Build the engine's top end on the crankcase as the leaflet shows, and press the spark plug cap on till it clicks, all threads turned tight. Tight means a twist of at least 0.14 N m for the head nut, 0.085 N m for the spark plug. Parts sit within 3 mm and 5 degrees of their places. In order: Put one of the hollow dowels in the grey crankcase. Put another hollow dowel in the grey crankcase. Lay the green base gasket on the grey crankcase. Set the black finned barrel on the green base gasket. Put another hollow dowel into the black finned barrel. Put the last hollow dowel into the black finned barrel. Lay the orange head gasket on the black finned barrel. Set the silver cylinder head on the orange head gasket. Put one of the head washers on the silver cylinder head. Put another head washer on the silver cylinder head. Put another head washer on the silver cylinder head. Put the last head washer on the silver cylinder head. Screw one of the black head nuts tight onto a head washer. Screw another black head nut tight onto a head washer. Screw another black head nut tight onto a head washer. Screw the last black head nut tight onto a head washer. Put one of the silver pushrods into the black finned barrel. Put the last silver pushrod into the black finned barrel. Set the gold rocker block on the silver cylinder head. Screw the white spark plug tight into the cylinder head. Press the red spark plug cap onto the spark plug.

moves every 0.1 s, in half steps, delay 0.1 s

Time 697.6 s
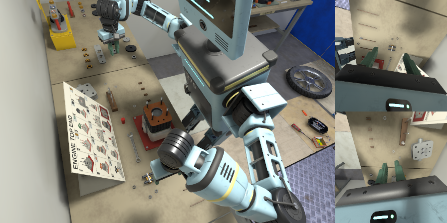C554 R443668453500600500422500437020e466638522 L510668302500600500408500460070e576638273

hold
hold
hold
hold
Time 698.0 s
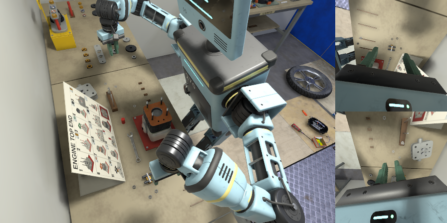C554 R442668453500600500422500437020e466638522 L509668302500600500408500460070e576638273

hold
R485514494500504500540
R467530490500510500500
R441552482500520500500
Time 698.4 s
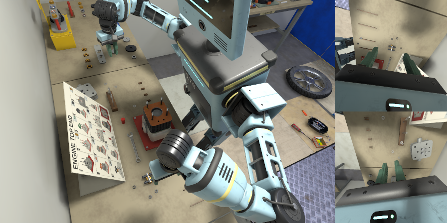C554 R439671452500600500420500439020e465639521 L509668302500600500408500460070e576638273

R420572472500532500500
R407586467500544500500
R401592466500558500500
R399592467500572500500
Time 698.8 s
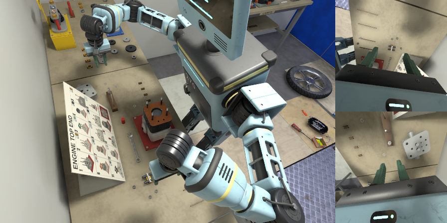C554 R420688446501600500406501467045e458645511 L509668302500600500408500460070e576638273

R401592468500582502500e468526435
R411584470500590502500
R422574473500594502500
R437564479500594500500
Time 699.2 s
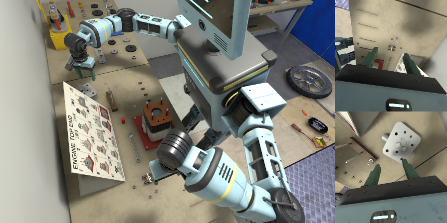C554 R401706440501600500405501531060e452651497 L509668302500600500408500460070e576638273

R451552482500588500500
R468538488500572502500
R483528494501552502500
R492524498500530502500
